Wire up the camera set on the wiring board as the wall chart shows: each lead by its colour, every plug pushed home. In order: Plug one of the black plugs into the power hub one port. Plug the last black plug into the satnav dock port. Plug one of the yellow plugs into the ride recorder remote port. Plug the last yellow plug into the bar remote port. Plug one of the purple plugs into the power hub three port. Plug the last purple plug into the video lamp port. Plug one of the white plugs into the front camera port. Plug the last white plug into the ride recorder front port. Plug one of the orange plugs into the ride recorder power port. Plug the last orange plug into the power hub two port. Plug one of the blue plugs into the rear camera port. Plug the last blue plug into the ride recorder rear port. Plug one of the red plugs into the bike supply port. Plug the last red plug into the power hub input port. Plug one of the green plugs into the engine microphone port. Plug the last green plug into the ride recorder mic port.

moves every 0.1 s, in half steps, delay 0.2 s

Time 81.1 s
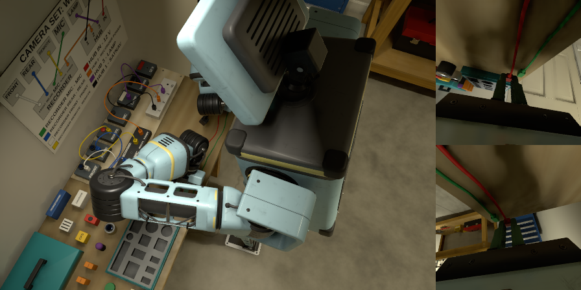C566 R512770423526576560409500540012e503691460 L473771320479575438596503472012e443688302

R455430512473504515500 L492430568531484507500
R450430516473504515500 L492428575531482507500
R447428517473504515500 L490428578533484506500e508450496
R447428517471502517500 L488428580533484506500e508452498
R447430517471502517500 L490430578533484506500e509458501
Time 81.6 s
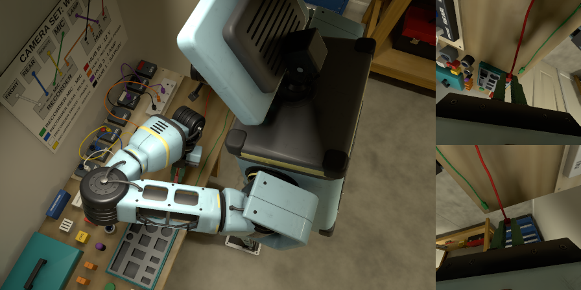C566 R501751426516591538410498544012e518677475 L471751338482589459598515489012e444674298

R447436517473504515500 L490436581533484506500
R443438519473504515500 L489438585534484507500
R441450522471504517500 L487450589534484507500
R436462526471504517500e540502520 L485462595534484507500
R432476528471504517500e530508516 L485474599533484506500
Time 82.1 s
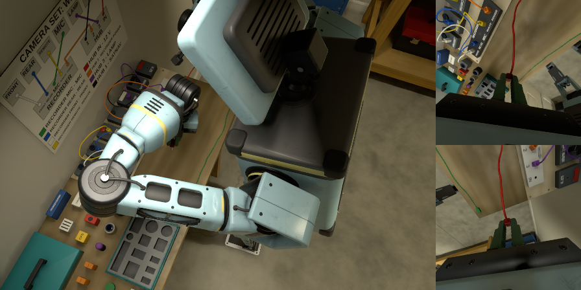C566 R486733431503599512412497548012e534673484 L468733361480597486597521510012e446666301

R429482531471502517500 L482482602534484507500
R428488533471502517500 L482490607534484507500
R427488532471504517500 L481488608534484507500
R428490533473504515500 L482490607534484507500e510506546
R428490533471504517500 L483492605534484507500e511506547
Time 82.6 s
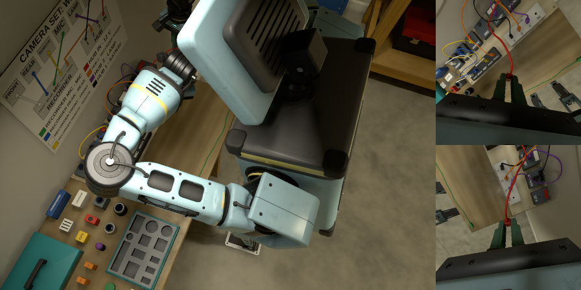C566 R467727439487598485414497551012e539677488 L464727389475596512593520531012e448667313

R431498530471504517500 L482498602534484507500
R432510528471504517500 L484510601534484507500
R436524526471504517500 L483524595534484507500
R442542523471504517500 L487542586534484507500
R454562517474504516500 L489564568533484508500
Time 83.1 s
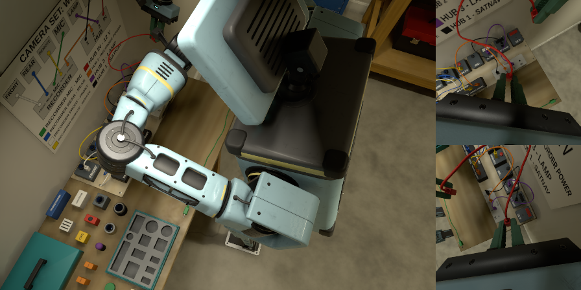C566 R448727447473587460416499555012e537685487 L459727417466587536585513551012e451672326

R466576510477504516500e498552496 L492580550530486506500
R479588505480502511500e499552494 L494592533524490504500
R489592502485502507500 L497596518517492504500
R497592501492502504500 L499594504510496502500
R498574499 L502580501506498502500e505552503
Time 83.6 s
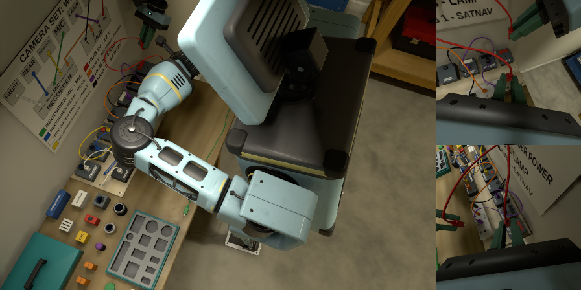C566 R438746451461573443418501557012e535700486 L457746432456573552578502563012e453690334

R501558498 L501564498e507536505
R501542498 L501546498
R502522501500500500500 L498524499
R501512498 L500512500
R500504500
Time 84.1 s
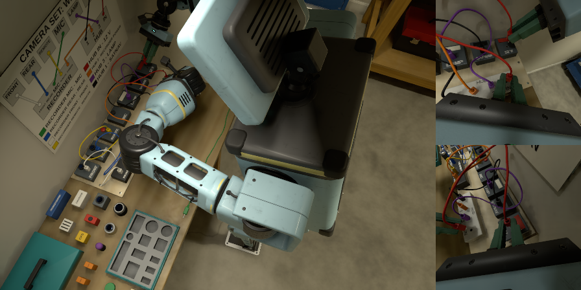C566 R438763451460571442419501558012e535707484 L457764432454571554577501564012e455700335

R500502500
hold
hold
R500504500 L498506499
R500508500 L498510499
R500512500 L500512500
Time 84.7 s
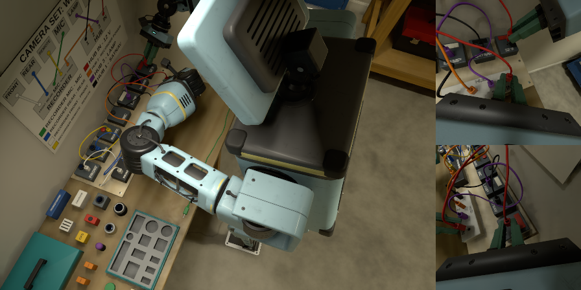C566 R438764451460570442418501558012e534708484 L457764432454571554577501564012e455700335

R500514500 L499512502
R501516498 L499516502500502500500
R501518498 L500520500
R500522500 L500522500
R500524500 L500526500
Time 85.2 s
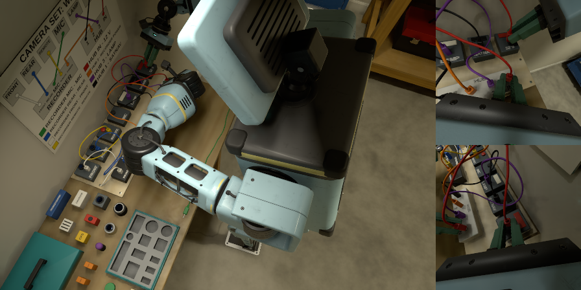C566 R438767451459570442419501558012e534709483 L457767432455570555577501563012e455702335

R500522500
hold
hold
R500508500 L500510500
R500504500501498498514 L500504500498500496514
R500502500501498498509 L500502500497500498509
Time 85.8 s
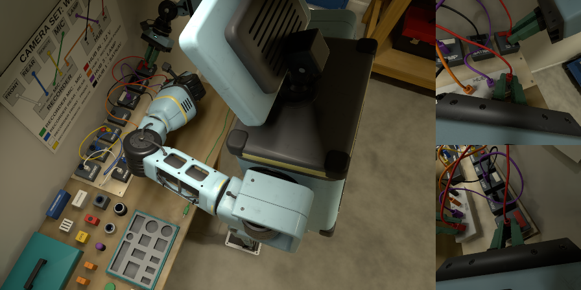C566 R438768451459570441419501558012e534710483 L457769432454569555577501564012e455704335

hold
hold
hold
hold
R502500501 L501500498
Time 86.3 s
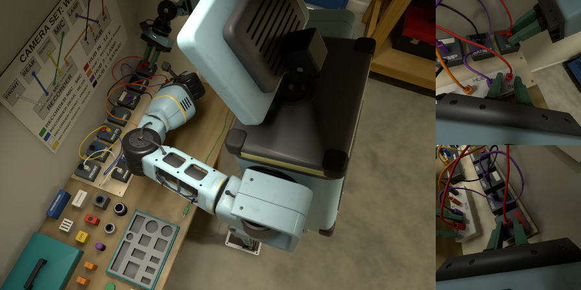C566 R438768451460570441418501557021e534710483 L457769432454571554577501564021e455703335

R504494505 L505494493
R508488510501500498500 L509484487498500499500
R513474516504500498500 L514468480494504498500e490464490
R518462520508500496500 L518452474490508498500e486448488
R521446515513498492500 L516432470482512497500e486432485
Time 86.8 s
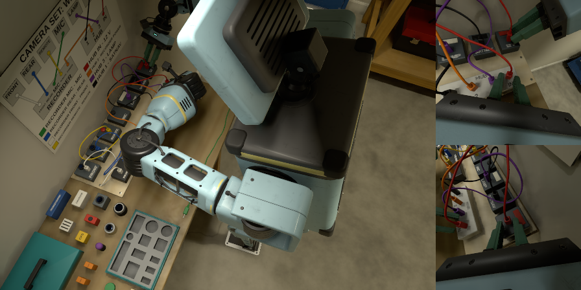C566 R439765453461571442418501557021e535708484 L459765429456572553578502563021e454700333

R523438506518498488500 L514424466476516496500e488424482
R524430497521498488500 L511424459475518495500
R527432489522496486500 L513434450472520495500
R536444483524496487500 L513456436472520495500
R545458478524496487500 L513476421472518495500
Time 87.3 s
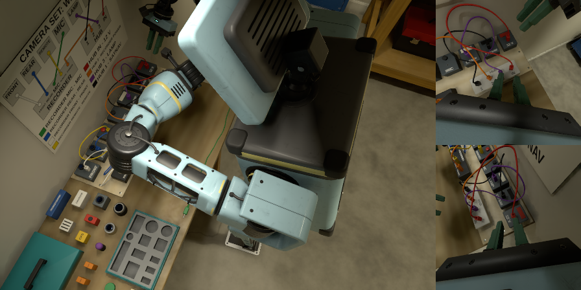C566 R445750454468582453417500556021e538697488 L462748421464582545585509551021e451684329

R558480472523496484500 L516494411470518494500
R567494466523496484500e515468506 L517502405470520494500e488472450
R573502465522496486500 L518506400472520495500e489474449
R574502464524496487500 L519506399472518495500
R574506464524498487500 L518506400472518495500
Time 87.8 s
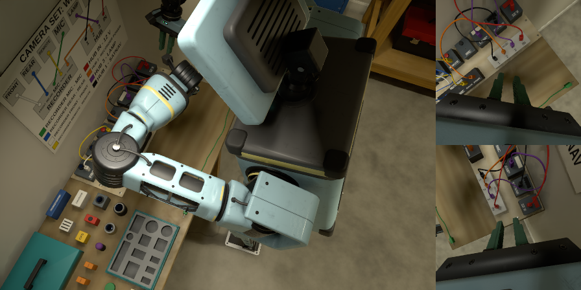C566 R460743447481594472415499553021e541687489 L466743398475593527594516532021e448674317

R574506464522498486500 L517504402472518495500
R574506464523496484500 L518506400470518494500
R573506461523496484500e483480493 L518506400470520494500e499484456
R572504463522496486500 L518506400472520495500
R574504464522496486500 L518506400472518495500
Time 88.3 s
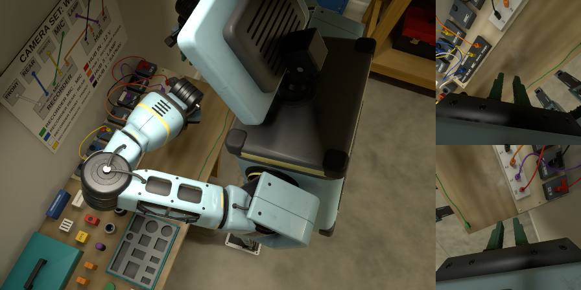C566 R482744436495600495413498550021e542682489 L472744368483598504598517508021e446668301

R574508464523496484500 L518506400472518495500
R572512463523498484500 L517508402472518495500
R568522465523498484500e445494471 L516516407470518494500e501498474
R563532468522496486500e439500465 L516526411470518494500
R558544472522496486500 L514542420472518495500
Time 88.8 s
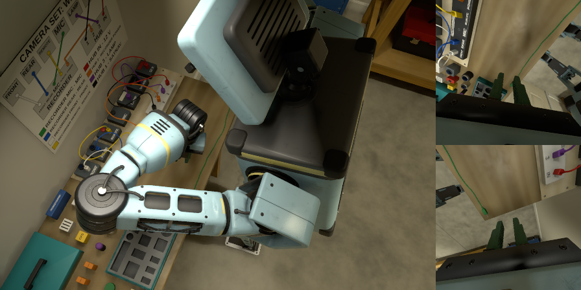C566 R502747426508598517412499547021e531679484 L477746342486597482598512487021e446667290

R553554473522496486500 L514556427473518496500
R549554475521498488500 L513560436473518496500
R542548478520498489500 L510556446476516496500
R531536483514498490500 L507542461483510496500
R521524490509498494500 L505528475490506498500
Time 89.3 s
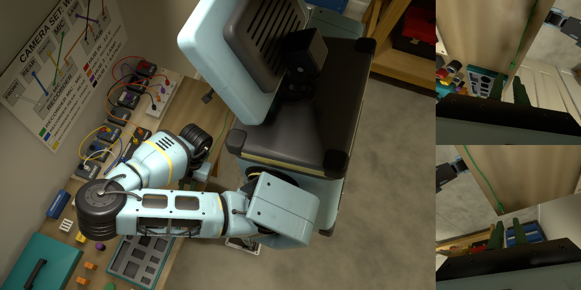C566 R516760420518591537410500544021e513687472 L480760323485591461595502469021e444676291

R512512496 L504514488496504499500
hold
L500500500
hold
R498502499501500498500 L498502499497500501500
R501506503507498497500 L499508497493500503500
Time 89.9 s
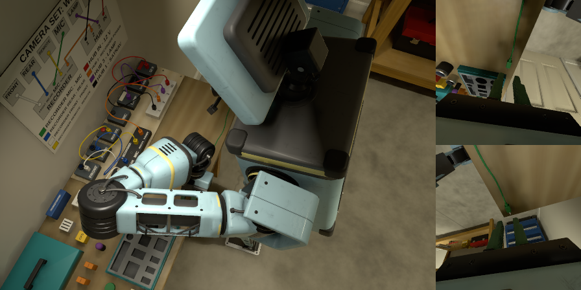C566 R519763418520589541410501543021e510690469 L481764319485589457594499466021e443679292

R503514507513496495500 L497514493487500505500
R503526509521494490500 L495526489477500508500
R503534514530492489500e459526447 L493534485470502511500e502534574
R503538514530490489500e461528444 L493538485470502511500
R504536512526492491500e466520444 L495536489473500511500
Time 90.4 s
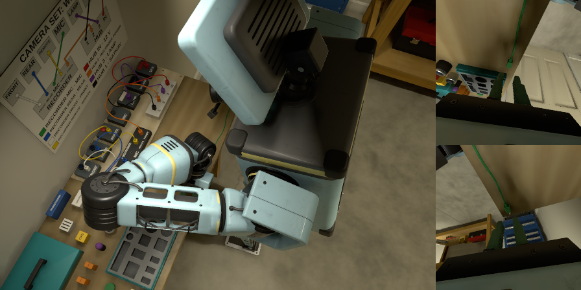C566 R519768420523582552408501540021e503695461 L480769317481582446594499466021e443684303

R503530507516494494500e473504455 L497530493485500507500
R502528501508498496500e485506473 L499528497493502503500
R500520500e495508489 L498520499
R502516501 L500514500500500500500
R500508500
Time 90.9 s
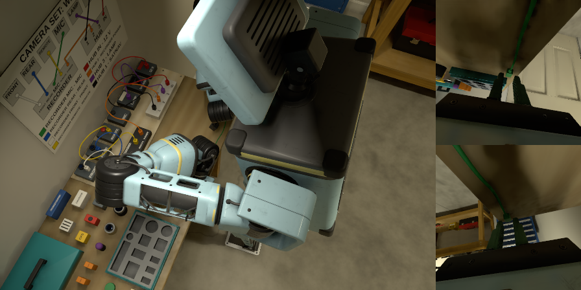C566 R520776422525570567406501535021e498698451 L479777315475570433593500464021e445693312

hold
R498500499499500502479 L500500500500500500479
hold
hold
hold
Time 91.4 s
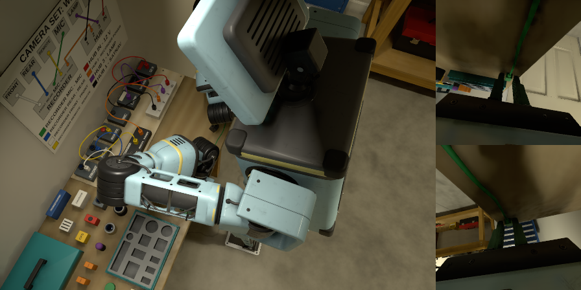C566 R520778422525570566406501535013e498699451 L479778315475570433594500465013e445693312

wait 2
R500494500 L499492502
R499484497497500501500 L501484503503498499500
R495468494493502503500 L501470506509496501500
R487456491490504508500 L499456509513494502500
R475442487485506511500 L493440517519490504500
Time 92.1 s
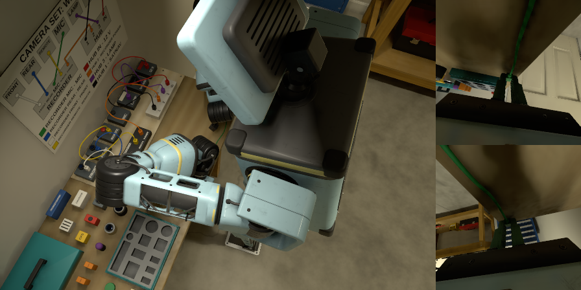C566 R519774421525573564407500536012e498696452 L479775316476572435594501466012e444690310

R461432485478506514500 L486432524525486505500
R447424482474508516500 L478426528530484506500
R435424482473508518500 L473424532531482504500
R428422481475508519500 L469422534533482506500
R426424480475510519500 L466424535533484506500e517440427
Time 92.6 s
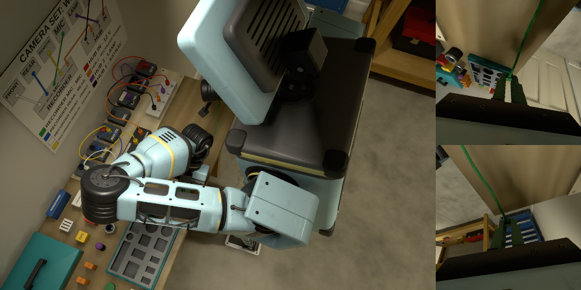C566 R507755417517587547409495542012e505680463 L475756323480585452597512480012e444673295

R424424479473510518500e533454526 L465424536533484506500e522446430
R423426481473508518500 L465426536533484506500e522460433
R420432481474508521500 L464434538533482506500e521470442
R416446481472508519500 L461444539533482506500
R410458482472508519500 L455456540533484506500
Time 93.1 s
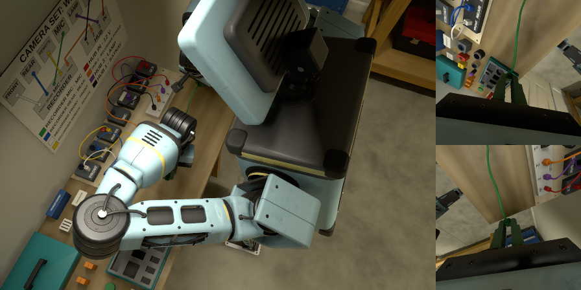C566 R486735412503597522415491552012e514669469 L465736333481596477598520502012e450660276

R402468483474508521500 L451468542533484506500
R398478482475508519500 L449480542533484506500
R393486482475508519500 L448486544534484507500
R393488482474508521500e485518490 L448488544534482507500
R393490482471508521500e484520489 L448488544534482507500
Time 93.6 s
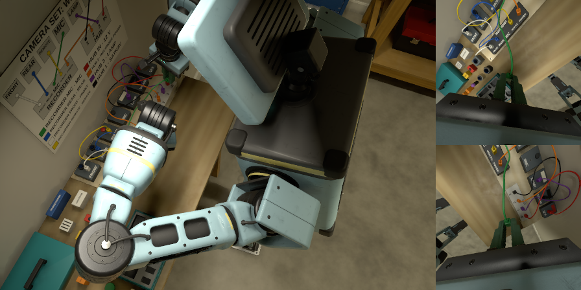C566 R460727407487599498421491561012e513672469 L452728344477597504595521523012e452662267

R396494481471510521500 L448492544534484507500
R399504481474510521500 L449502542534484504500e498524489
R404518480474508521500 L451516542535484505500e497528491
R413536481474508521500 L457536538534484507500e494538491
R430560485472508519500 L468560532534482507500
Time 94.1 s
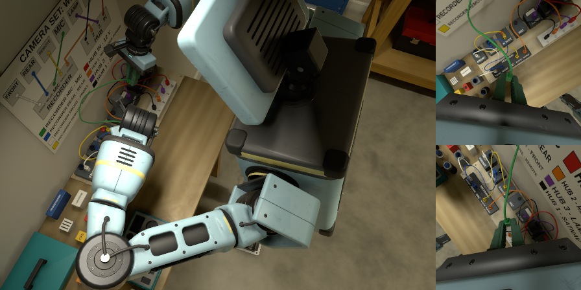C566 R432727402468591475428494569012e508680465 L438727356470590530588515544012e451668263

R446574487474508521500 L475576526534482507500
R467592492475508519500 L486590517533484506500
R482596495476508517500 L493596510530486506500
R495590497481506513500 L498592503524490504500e504578488
R502580497486504510500 L502582501518492503500e505564493
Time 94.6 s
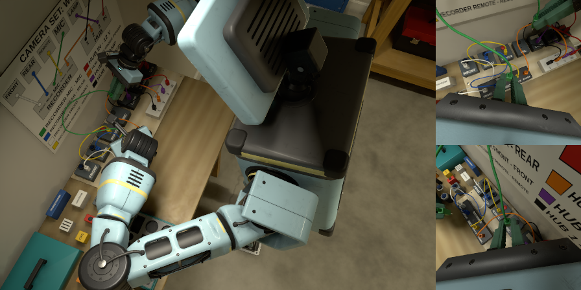C566 R419745400452578459434499575012e507695465 L432746362460578548580505559012e449682261

R503562499 L503562499
R500544500496502502500 L501544498504498501500
R501526498499500502500 L500524500
R501514498 L500514500
hold
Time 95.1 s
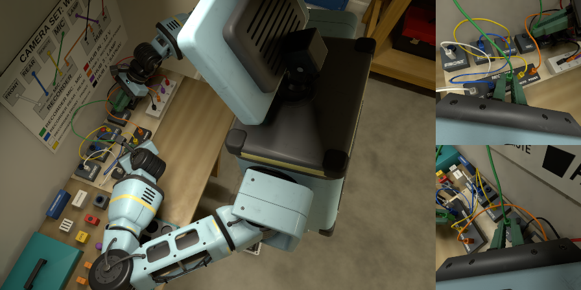C566 R418762399446570454436501577012e511709466 L432763362456571554577500564012e451699259

hold
hold
hold
R502504501 L500504500
R502510501 L500508500
R502512501 L500510500
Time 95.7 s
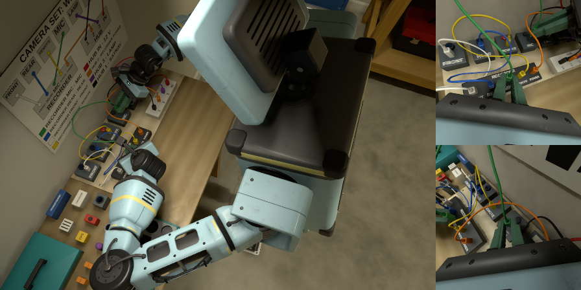C566 R418763399446570454436501577012e511710466 L432764362456572554577500564012e451700260

R500512500 L500510500
R500514500 L500512500
R500516500 L500514500
R500518500 L500520500
R502522501 L500522500
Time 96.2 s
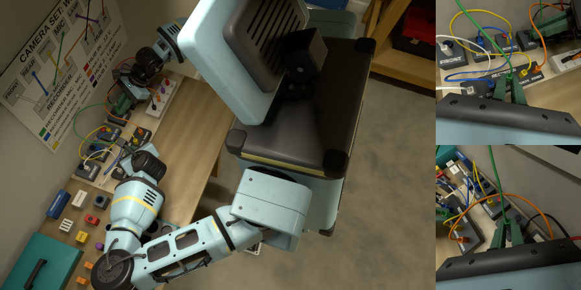C566 R418766399446570454436501577012e511712465 L431767362455571554577500564012e451702260

R502524501 L500522500
R502524501 L500524500
R502522501501500496500 L500520500
hold
hold
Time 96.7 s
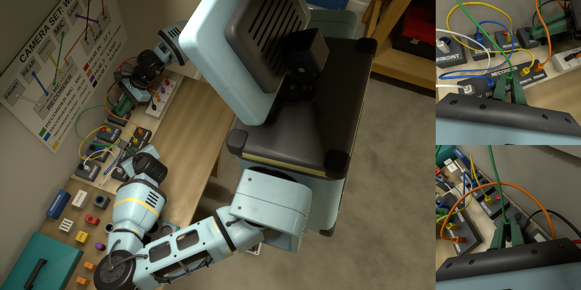C566 R418768399445569453436501577012e511713465 L431769362455570555577500564012e451704260

hold
R502510501 L500510500
R500504500502500497515e496490499 L500504500497500498515e495490507
R500504500502500497509 L500504500497500498509
R498496499 L499498502
hold
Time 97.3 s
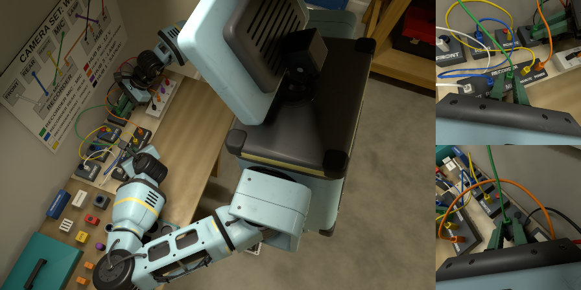C566 R418769399446570454436501577025e511712465 L432770362455571554577500564020e451703260

R502498501 L501498498
R505494503 L503494495
R510486510 L506488492
R519472515 L512478486
R525460520 L515468481
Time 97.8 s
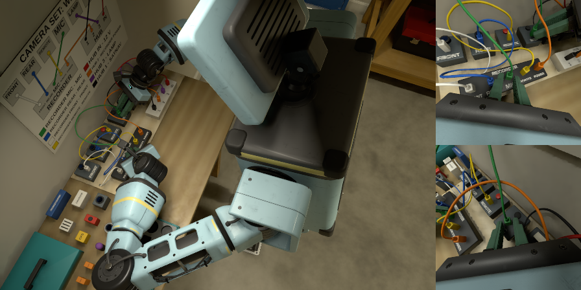C566 R420767400446571454436501577021e512711466 L432768361455572554577500564021e451702259

R530444521500498500500 L515456479500504500500
R534432521500496500500 L513446482500510500500
R537428521500494500500 L509436484500516500500e514448466
R541434521499494497540 L505434486498520499540e516442467
R549446527499494497540 L503440485498526499540e521448466
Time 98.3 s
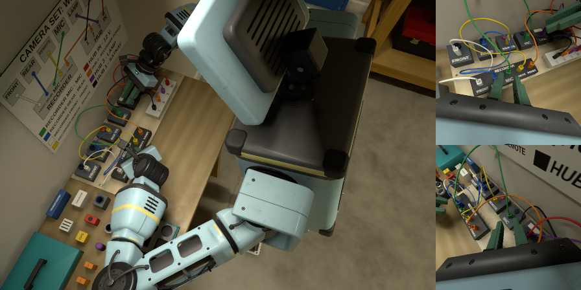C566 R428751406447570453435501576021e519703475 L436755356459571557581500558021e454693251

R559460534500492500540 L505450482500530500540e526454462
R571480537500492500540 L504464476500530500540
R576490541500492500540 L505476472501530498540
R580496543500492500540 L506488467501530498538
R581498544498492499528e584488534 L507494466500530500500
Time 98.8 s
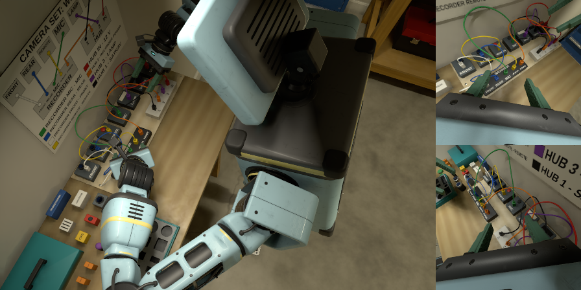C566 R445742415450571450430501571082e535698486 L436742350476571566594500535086e461682241

R581498544499492497500 L507496466500530500500
R580496543501492498500 L506498467500530500500
R575498540500494500500 L506500467500528500500
R564498535500494500500 L505498472500524500500
R546500525 L504496481500518500500
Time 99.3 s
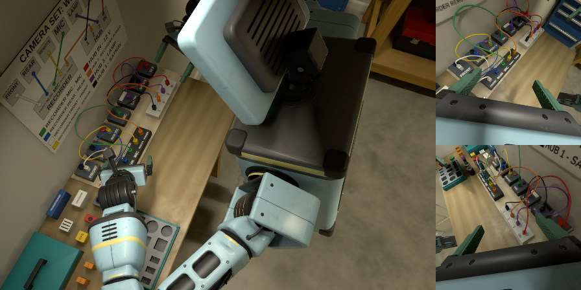C566 R467740426453571447425501567110e559696494 L438741341493571570600500510110e469682233

R530500516 L504498488500512500500
R513500509498498499500
hold
hold
hold
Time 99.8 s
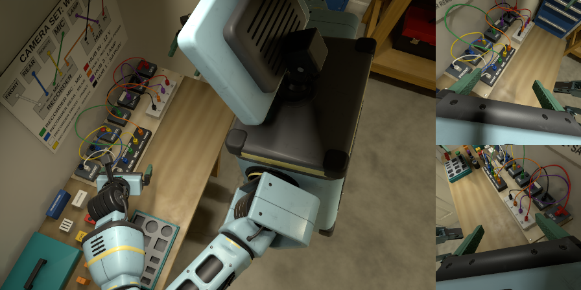C566 R474740430455571445424501565110e567695494 L438740338500571571600500500110e470683231

R500500500
hold
hold
hold
hold
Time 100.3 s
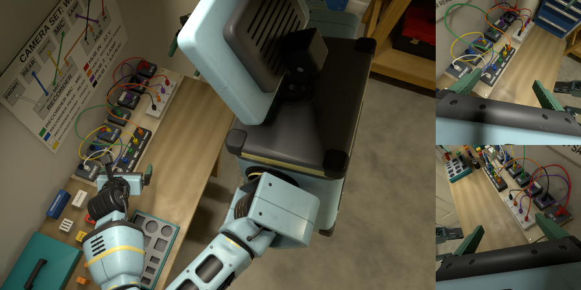C566 R474740430455571445424501565110e567695494 L438741338500571571600500500110e470683231

hold
hold
hold
hold
hold
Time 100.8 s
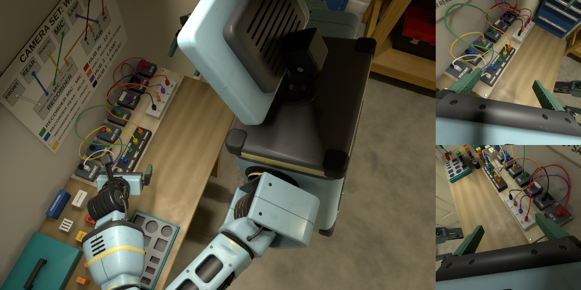C566 R474740430455571445424501565110e567695494 L438741338500571571600500500110e470683231

done
